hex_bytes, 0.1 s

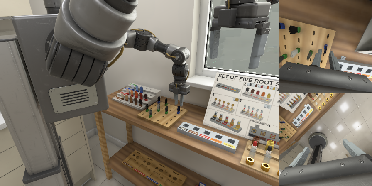R 226 113 436, 0 100 0, 38 0 -92, 110. L 206 494 919, 0 100 0, 76 0 -65, 25. Base. Camera 584, -2 41 91, 100 6 0

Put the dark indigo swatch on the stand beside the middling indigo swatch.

8008008008008008000008067FD8998008007F2C66800800800
